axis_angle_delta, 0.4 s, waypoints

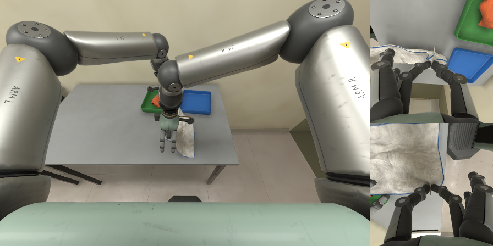R 431 74 207, 0 12 -99, -100 -1 0, 0, tips 0 -11 146, 23 80 144, 0 6 148, -23 80 144. L 625 73 207, 0 -12 -99, 100 -1 0, 0, tips 0 9 145, 23 -80 145, 0 -8 147, -23 -78 145. Base. Head 0 53. Camera 131 1 694, 60 0 -80, 0 -100 0

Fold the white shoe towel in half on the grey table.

right position: -0.8 7.8 -3.1; rotation: 0.97 -0.24 0.03 0.6; gripper: 0.0; thumb: 0.0 0.8 -0.3; index: 0.0 -0.1 0.0; middle: 0.0 -1.2 -0.5; ring: 0.0 -0.1 0.0
left position: -0.7 7.7 -3.2; rotation: 0.93 0.37 0.06 0.3; thumb: 0.0 -1.2 -0.6; index: 0.0 0.0 0.0; middle: 0.0 2.1 -1.0; ring: 0.0 0.0 0.0
base: 0.0 0.0 0.0
